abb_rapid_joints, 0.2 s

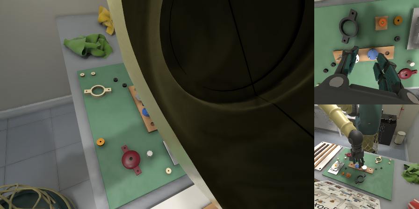R joints 125 25 41 97 122 59 92, 780 -123 922, 0 0 -100, -68 -73 0, 52. Torso joints 586. Base. Camera 498 -362 1361, 49 35 -80, 70 -71 12
MoveAbsJ [124.8,25.1,41.3,97.3,122.0,58.6,92.1], vmax, fine, tool0;
g_MoveTo 52.2;
Set_torso [585.6];
Set_base [0.0,0.0,0.0];

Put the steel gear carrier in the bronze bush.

MoveAbsJ [124.0,21.6,41.6,96.2,123.0,57.5,97.8], vmax, fine, tool0;
Set_base [0.1,0.0,0.0];
